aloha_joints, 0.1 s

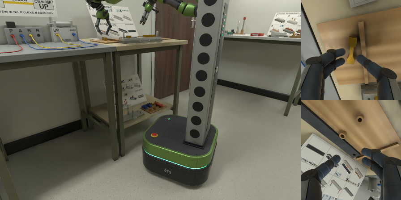R joints -10 -20 135 -46 -73 -105, 456 -251 992, 49 -4 -87, -43 85 -29, 45, tips 0 -31 146, 12 30 147, -12 31 147. L joints -15 38 57 38 -107 77, 630 10 915, 1 2 -100, -58 -81 -2, 24, tips 0 21 145, 12 -20 146, -12 -20 146. Torso joints 679. Base. Camera -309 1108 974, 42 -82 -39, -89 -46 1
[-0.261, 0.668, 0.986, 0.656, -1.860, 1.337, 0.19, 0.000, 0.021, 0.145, 0.012, -0.020, 0.146, -0.012, -0.020, 0.146, -0.172, -0.342, 2.354, -0.797, -1.274, -1.832, 0.35, 0.000, -0.031, 0.146, 0.012, 0.030, 0.147, -0.012, 0.031, 0.147, 0.679, 0.000, 0.000, 0.000]

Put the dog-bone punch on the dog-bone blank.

[-0.260, 0.667, 0.980, 0.654, -1.854, 1.332, 0.19, 0.000, 0.021, 0.145, 0.012, -0.020, 0.146, -0.012, -0.020, 0.146, -0.170, -0.342, 2.355, -0.796, -1.273, -1.833, 0.36, 0.000, -0.031, 0.146, 0.012, 0.030, 0.146, -0.012, 0.031, 0.147, 0.679, 0.000, 0.000, 0.000]
